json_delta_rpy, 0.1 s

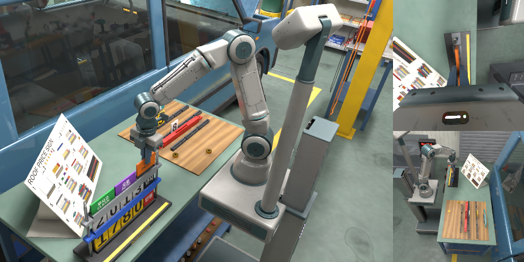R 353 310 1105, 0 0 -100, -100 2 0, 5. Base. Camera -256 1067 1905, 40 -72 -56, -84 -53 9

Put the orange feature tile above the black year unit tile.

{"arm": {"position": {"x": -0.2, "y": 0.7, "z": -0.5}, "grip": 0.06}}
